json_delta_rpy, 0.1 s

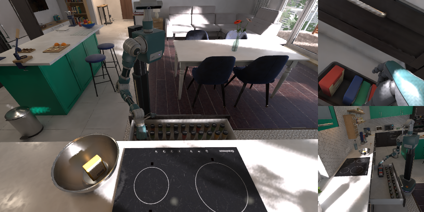R 404 -374 674, 18 18 -97, 71 -71 0, 66, tips 15 -8 124, 15 102 125, 6 44 74, -10 40 66, -22 39 59. Camera 925 -764 1554, -55 54 -64, 71 71 -1

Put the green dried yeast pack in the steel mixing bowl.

{"arm": {"position": {"x": 0.2, "y": 0.1, "z": -10.4}}}
